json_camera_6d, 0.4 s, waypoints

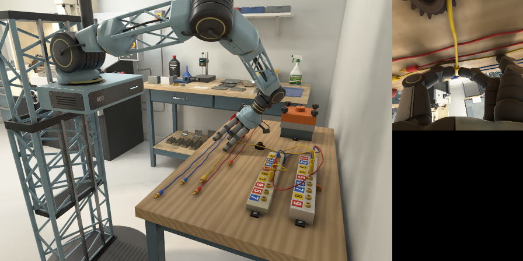R 165 40 1193, -50 72 48, -60 12 -80, 5, tips 0 -17 158, 30 94 176, 0 11 161, -30 105 172. Base. Camera 1350, 0 -94 -35
{"arm": {"position": [0.165, 0.040, 1.193], "rotation": [0.626, 0.686, -0.370, -0.596, 0.115, -0.795], "gripper": 0.005, "thumb": [0.000, -0.017, 0.158], "index": [0.030, 0.094, 0.176], "middle": [0.000, 0.011, 0.161], "ring": [-0.030, 0.105, 0.172]}, "base": [0.000, 0.000, 0.000]}

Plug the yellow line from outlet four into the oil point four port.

{"arm": {"position": [0.159, 0.046, 1.200], "rotation": [0.628, 0.685, -0.369, -0.596, 0.119, -0.795], "gripper": 0.000, "thumb": [0.000, -0.003, 0.150], "index": [0.030, 0.094, 0.177], "middle": [0.000, -0.012, 0.146], "ring": [-0.030, 0.102, 0.174]}, "base": [0.001, 0.000, 0.000]}
